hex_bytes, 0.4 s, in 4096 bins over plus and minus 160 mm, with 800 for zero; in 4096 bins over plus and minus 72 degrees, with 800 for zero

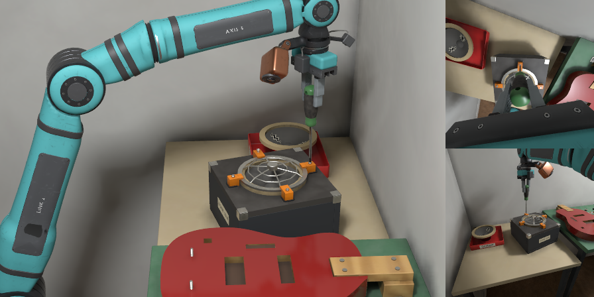R 197 719 1587, 0 100 0, 54 0 -84, 31. Base. Camera 1814, -1 47 88, 100 2 0

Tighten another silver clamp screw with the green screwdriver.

7F580A7AC80280057BCBC800800800
